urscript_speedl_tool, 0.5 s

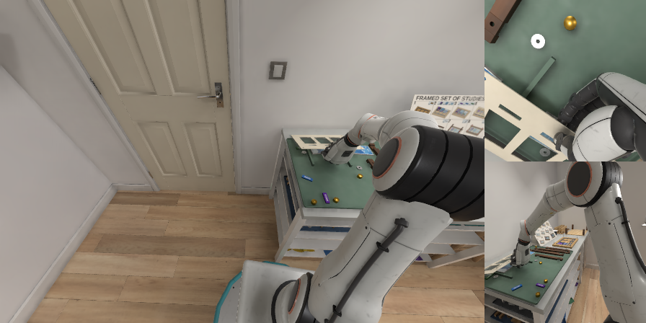R 459 542 646, 0 43 91, 1 91 -43, 0, tips 25 63 172, 33 83 176, 11 82 178, -14 61 79, -31 59 72. Base. Camera 609, 0 71 70, 100 0 0

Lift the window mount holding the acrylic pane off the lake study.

speedl(in_tool([0.000, -0.077, -0.043, 0.51, 0.00, 0.01]), a=5)
rq_move(255)
set_thumb([0.000, 0.000, 0.000])
set_index([0.000, 0.000, 0.000])
set_middle([0.000, 0.000, 0.000])
set_ring([0.000, 0.000, 0.000])
set_little([0.000, 0.000, 0.000])
set_base([0.000, 0.000, 0.000])
